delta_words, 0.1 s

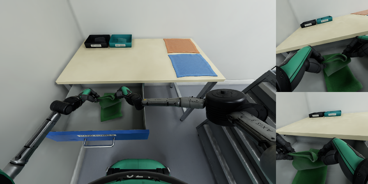R -144 535 403, -70 71 12, 2 -15 99, 0, tips 13 39 124, 22 52 126, 2 52 126, -13 47 122, -28 49 109. L -253 516 367, 40 88 25, 21 17 -96, 0, tips 14 -37 125, 22 -52 126, 4 -52 128, -12 -47 122, -28 -49 109. Base. Head 0 44. Camera 1297, 0 77 63, 100 0 0

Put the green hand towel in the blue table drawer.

R right 3 down 14 near 14 ccw 1 tipright 2t507540476i496474487m502488493r500500499l500501500 L right 3 down 16 near 18 tipnear 2 tipleft 1 close 1t507456475i497525487m501518490r500500500l500500500 B500500500 E500500
